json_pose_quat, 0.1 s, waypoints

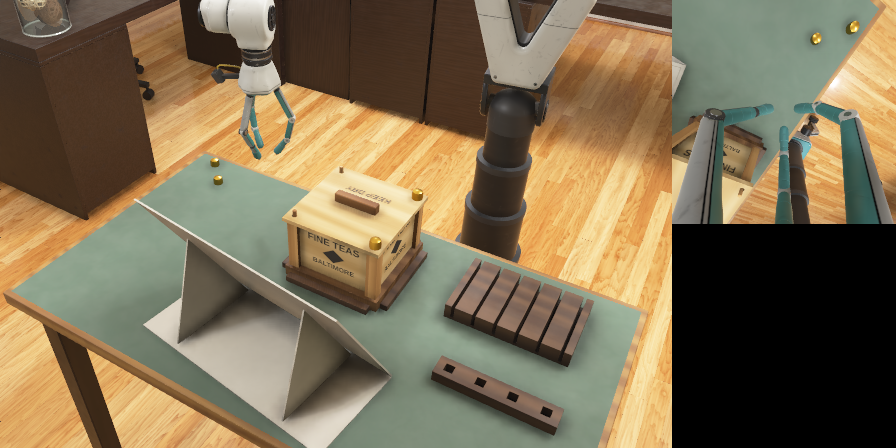R 252 -474 940, 0 1 -100, -99 12 1, 36, tips 0 -24 199, 21 12 199, -21 12 200. Base. Camera 1285 149 1691, -71 -32 -62, -41 91 0
{"arm": {"position": [0.252, -0.474, 0.940], "rotation": [0.001, -0.662, 0.750, 0.005], "gripper": 0.036, "thumb": [0.000, -0.024, 0.199], "index": [0.021, 0.012, 0.199], "middle": [-0.021, 0.012, 0.200]}, "base": [0.000, 0.000, 0.000]}

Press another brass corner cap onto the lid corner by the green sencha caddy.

{"arm": {"position": [0.240, -0.592, 0.883], "rotation": [0.000, -0.662, 0.750, 0.001], "index": [0.021, 0.011, 0.199], "middle": [-0.020, 0.012, 0.200]}, "base": [0.001, -0.001, 0.000]}
